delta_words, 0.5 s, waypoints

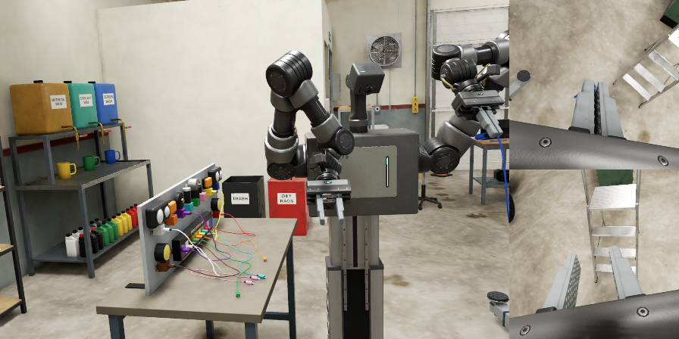R 169 312 1035, -7 48 -88, -100 0 7, 33. L 586 130 1100, 14 71 -69, -98 0 -19, 3. Base. Camera 1584, -1 17 98, 100 5 0

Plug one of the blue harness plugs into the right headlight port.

R away 1 L right 1 away 1 tipaway 0 open 1 B496500503
